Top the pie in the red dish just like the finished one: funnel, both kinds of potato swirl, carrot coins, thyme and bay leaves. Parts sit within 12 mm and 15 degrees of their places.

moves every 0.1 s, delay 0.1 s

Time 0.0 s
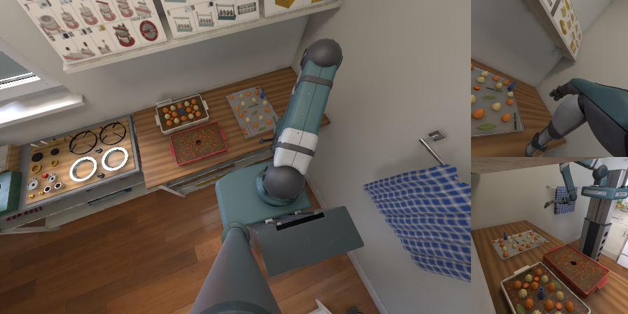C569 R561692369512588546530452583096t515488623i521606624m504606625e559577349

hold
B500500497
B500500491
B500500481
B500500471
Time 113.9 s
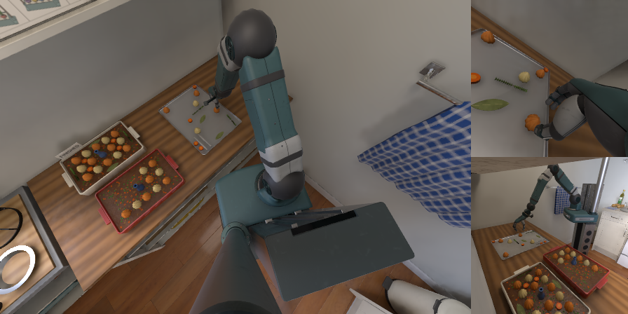C569 R471679400498600500459499591046t515516624i521577625m504578625e508553331

R500521500
R500522499
R500519499
R500515500t500505500i500496500m500495500
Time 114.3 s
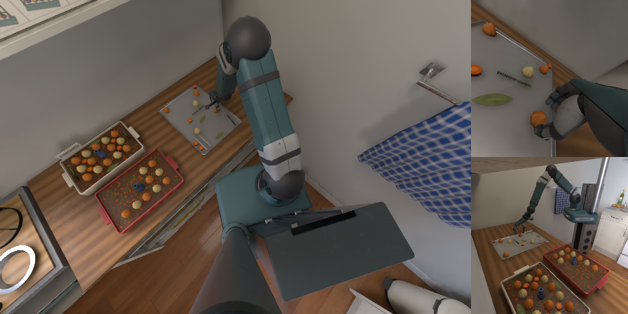C569 R471687399498600500459499591046t515516624i521577625m504578625e506559335

R501512500
R501509500t500505500i500496500m500495500
R500505500t500504500i500496500m500495500
Rt500504500i500496500m500495500
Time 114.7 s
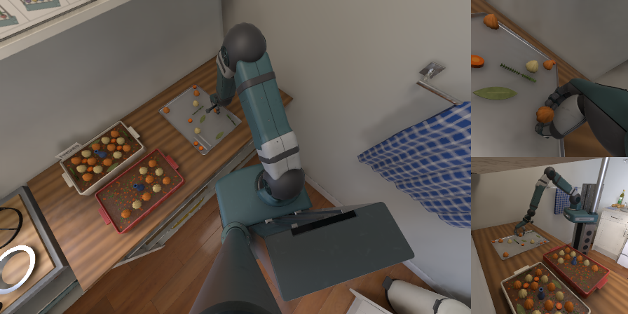C569 R472693399498600500459499591037t515521624i521574625m504573625e505563338

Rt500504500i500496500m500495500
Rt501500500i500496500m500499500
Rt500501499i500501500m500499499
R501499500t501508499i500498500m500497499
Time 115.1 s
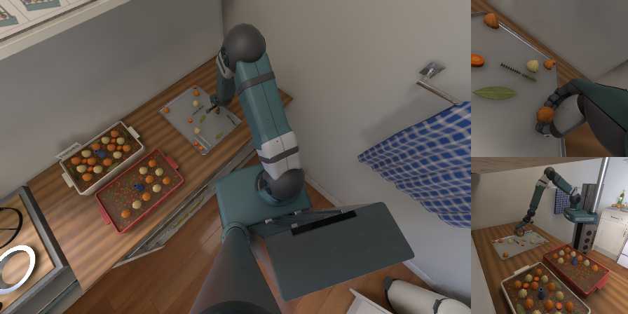C569 R471693399498600500459499591033t515522625i521569625m504569626e505563338

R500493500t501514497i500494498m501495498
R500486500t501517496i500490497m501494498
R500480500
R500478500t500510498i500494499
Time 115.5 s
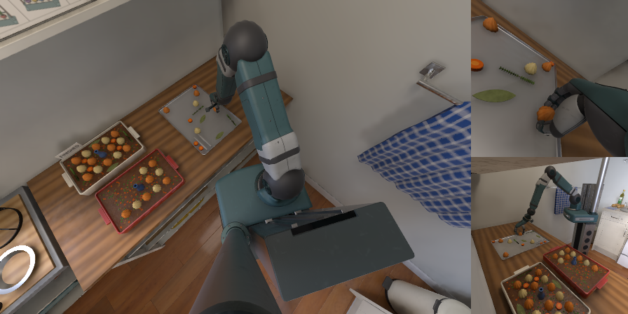C569 R471689399498600500459499591030t515524624i521569625m504569625e506561337

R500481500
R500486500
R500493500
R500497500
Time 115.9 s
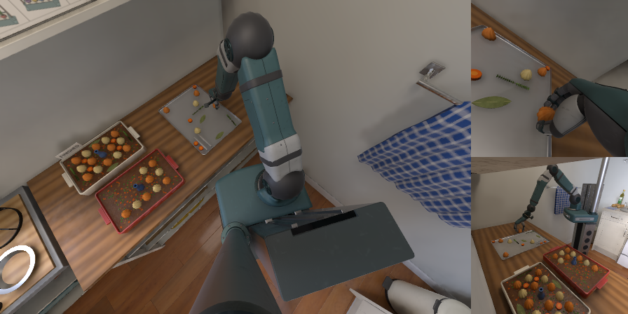C569 R471682399498600500459499591030t515524624i521568625m504569625e508555333

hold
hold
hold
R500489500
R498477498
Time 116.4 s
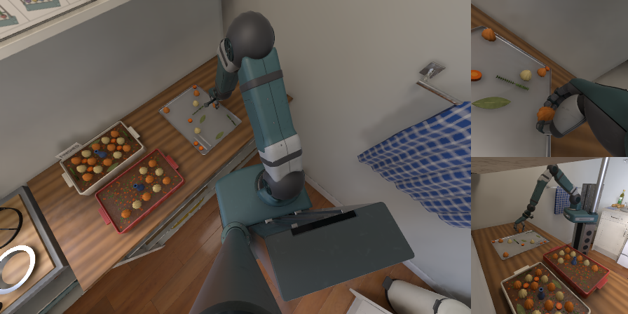C569 R471681399498600500459499591030t515524624i521568625m504569625e508555332

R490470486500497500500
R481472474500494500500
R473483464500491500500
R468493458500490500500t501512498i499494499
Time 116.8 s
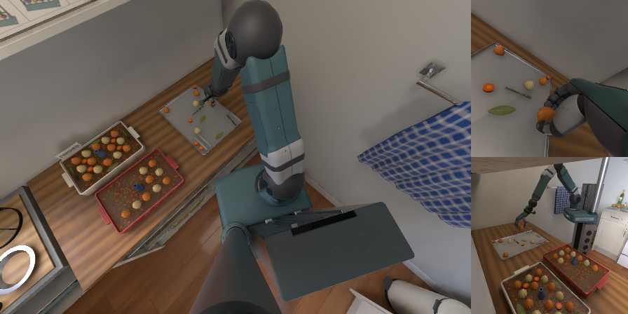C569 R466670392498600501454498589030t515524624i521568625m504569625e509547324

R465499455500489500500t501514497i499493499
R465500454499488500500t501516496i499492498m500493498
R465500454499488500500
R464500453500488500500t501515496
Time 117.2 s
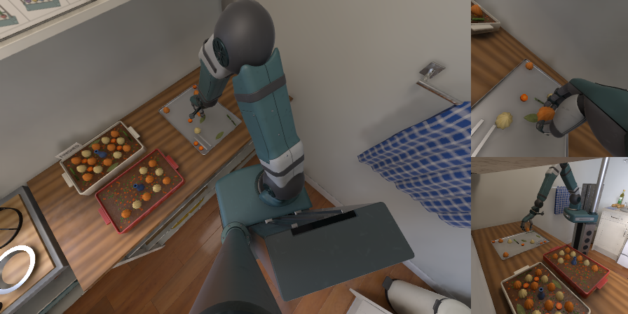C569 R452669373498600500440499580029t515525624i521568625m504569625e504543316

R464500453500488500500
R464500453499487500500
R464500453499487500500
R464500452500487501500
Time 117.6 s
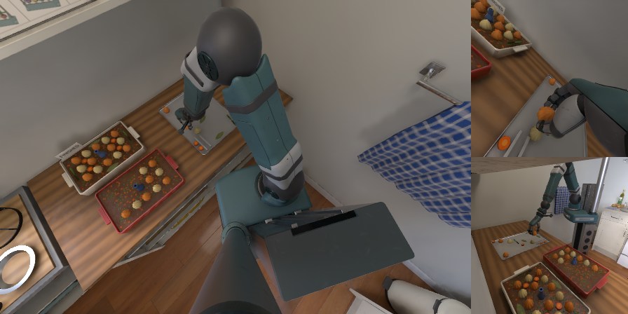C569 R438669354499600500426499567029t515525624i521568625m504569625e498542308

R464500453500488501500
R464500453499488501500
R465500453499488500500
R465500452500487500500
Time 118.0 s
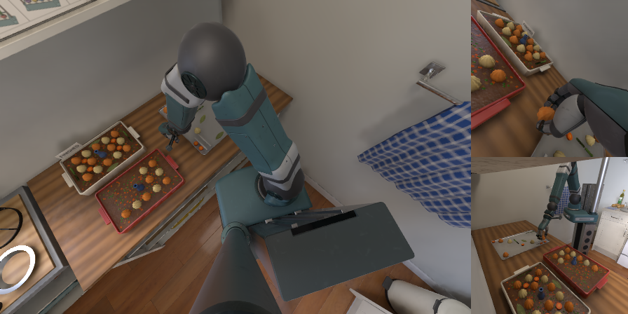C569 R423669335498600499415499552029t515525624i521568625m504569625e492542301

R465500452500487500500
R465500452499488500500
R465500452499489501500
R465500452499489501500
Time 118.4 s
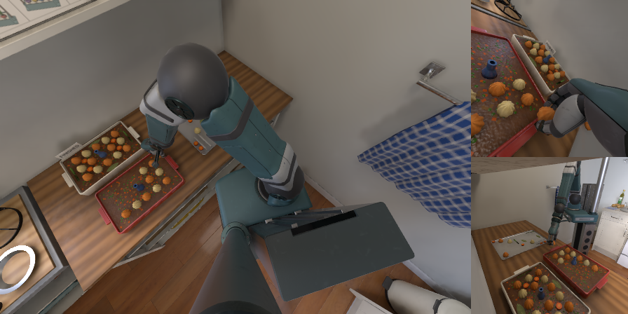C569 R409669315499600499406499535029t515525624i521568625m504569625e486544293

R465499453500489501500
R465499452500489500500
R466500452500490500500
R467501453499490501500
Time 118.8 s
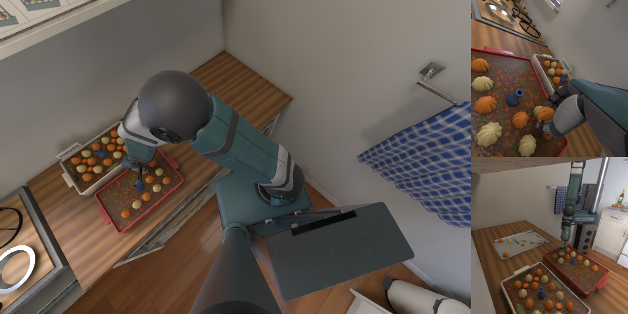C569 R395669296499600499402499519029t515525624i521568625m504569625e480548286

R467502454500491501500
R468506456500492500500
R475518464500494500500
R484528475500496501500
